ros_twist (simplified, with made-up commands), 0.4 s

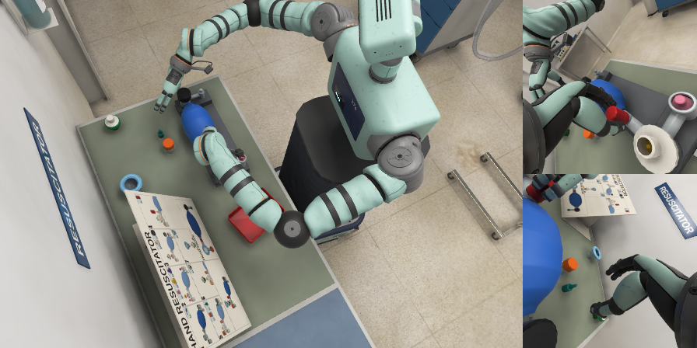R 584 -223 137, 43 2 -90, 56 78 28, 57, tips 12 5 104, 20 74 105, 5 74 105. L 477 -56 103, 0 1 -100, 10 99 1, 30, tips 13 -17 105, 20 -60 105, 5 -61 106. Base. Camera 575 465 1156, -19 -34 -92, -95 30 8

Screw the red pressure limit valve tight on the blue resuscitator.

right_twist: {linear: {x: 0.000, y: 0.000, z: 0.000}, angular: {x: 0.00, y: 0.00, z: 0.00}}
right_gripper: {position: 0.057}
right_thumb: {thumb_x: 0.000, thumb_y: 0.000, thumb_z: 0.000}
right_index: {index_x: 0.000, index_y: 0.000, index_z: 0.000}
right_middle: {middle_x: 0.000, middle_y: 0.000, middle_z: 0.000}
left_twist: {linear: {x: 0.000, y: 0.001, z: 0.001}, angular: {x: 0.02, y: -0.01, z: 2.06}}
left_gripper: {position: 0.030}
left_thumb: {thumb_x: 0.000, thumb_y: 0.000, thumb_z: 0.000}
left_index: {index_x: 0.000, index_y: 0.000, index_z: 0.000}
left_middle: {middle_x: 0.003, middle_y: 0.000, middle_z: 0.000}
cmd_vel: {linear: {x: 0.000, y: 0.000}, angular: {z: 0.000}}
